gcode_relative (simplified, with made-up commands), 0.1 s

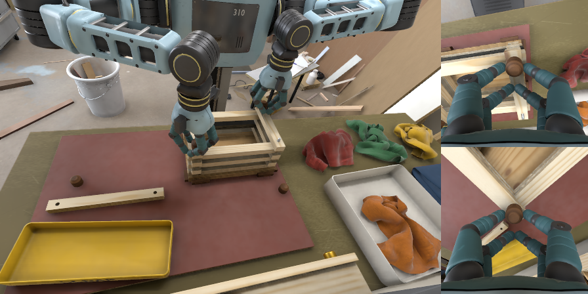R 467 -125 163, 0 0 -100, 66 75 0, 24, tips 19 -20 131, 19 20 131, -19 8 127, -19 -7 128. L 325 108 162, 0 0 -100, 13 99 0, 24, tips 18 20 131, 19 -20 131, -19 -7 127, -19 8 127. Base. Camera 790 -162 551, -62 20 -76, 17 98 12

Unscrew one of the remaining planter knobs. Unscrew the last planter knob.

T1 G91 G1 X-1.8 Y-1.1 Z0.2 A0.0 B0.0 C-6.5 S35.3
T1 M100 (thumb) 0.0 -3.2 0.0
T1 M100 (index) 0.0 3.0 0.1
T1 M100 (middle) 0.0 7.9 2.0
T1 M100 (ring) 0.0 -8.9 2.0
T2 G91 G1 X-0.1 Y-2.4 Z-0.6 A0.0 B0.0 C-6.2 S35.1
T2 M100 (thumb) 0.0 3.1 0.0
T2 M100 (index) 0.0 -2.9 0.1
T2 M100 (middle) 0.0 -7.9 2.0
T2 M100 (ring) 0.0 7.9 2.0
